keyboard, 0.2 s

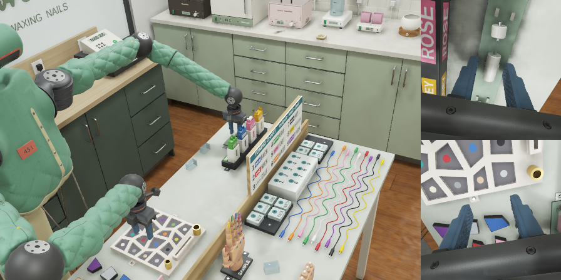R -330 1097 1043, 0 100 0, 86 0 -52, 50. L 21 1221 1806, 0 100 0, -85 0 53, 34. Base. Camera 1246, -5 57 82, 100 9 0

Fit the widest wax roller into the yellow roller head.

L> x24
